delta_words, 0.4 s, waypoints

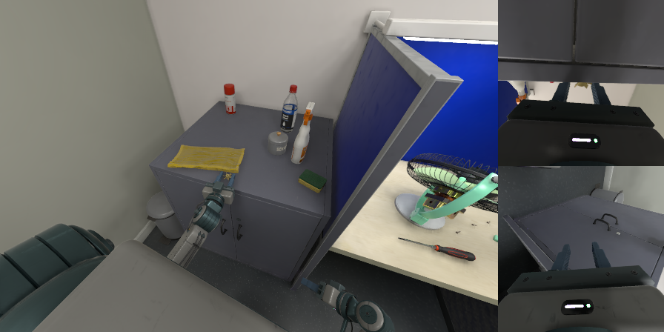R 216 750 163, -53 67 52, -70 -70 18, 42. L -90 543 502, 24 6 97, -97 -1 24, 41. Camera 1465, 0 69 72, 100 0 0

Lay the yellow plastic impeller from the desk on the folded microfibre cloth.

R left 1 tipaway 0 open 1 L left 26 up 27 away 9 tipaway 1 cw 1 tipleft 25 close 2
